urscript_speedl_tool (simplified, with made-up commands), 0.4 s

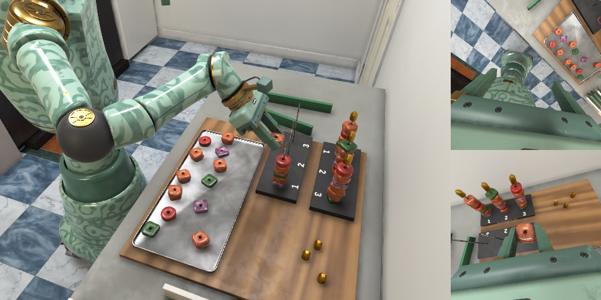R 117 519 581, 66 72 -21, -32 1 -95, 33. L -156 301 904, 0 100 0, 17 0 -98, 110. Base. Camera 1539, 0 69 72, 100 0 0

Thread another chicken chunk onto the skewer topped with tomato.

right: speedl(in_tool([0.038, -0.047, 0.027, -0.04, 0.01, 0.02]), a=5)
right: rq_move(182)
left: speedl(in_tool([0.000, 0.000, 0.000, 0.00, 0.00, 0.00]), a=5)
left: rq_move(0)
set_base([0.000, 0.000, 0.000])
